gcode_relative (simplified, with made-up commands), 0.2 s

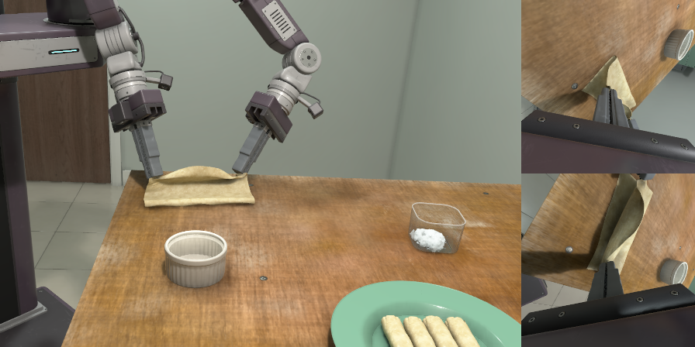R 373 136 46, 53 -9 -84, 84 7 53, 2. L 469 276 48, 3 -68 -74, 9 -73 68, 1. Camera 1138 -479 442, -59 72 -37, 75 65 7

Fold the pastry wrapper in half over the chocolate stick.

T1 G91 G1 X13.3 Y-9.5 Z11.9 A1.6 B-0.1 C6.0 S1.7
T2 G91 G1 X12.8 Y-8.2 Z11.8 A1.3 B-4.3 C-7.1 S2.9
